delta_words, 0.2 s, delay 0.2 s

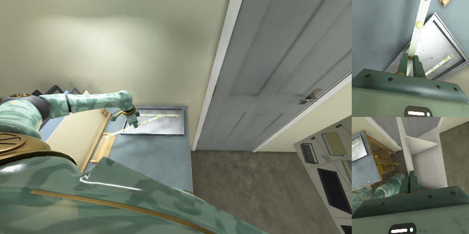R 543 221 35, -3 90 43, 99 9 -12, 3. L -248 587 413, 0 100 1, -45 -1 89, 15. Base. Head 22 51. Camera 679, 0 78 63, 100 0 0

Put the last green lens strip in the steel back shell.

R up 1 tipaway 0 close 3 L right 58 down 19 away 27 cw 17 close 6 B500500500
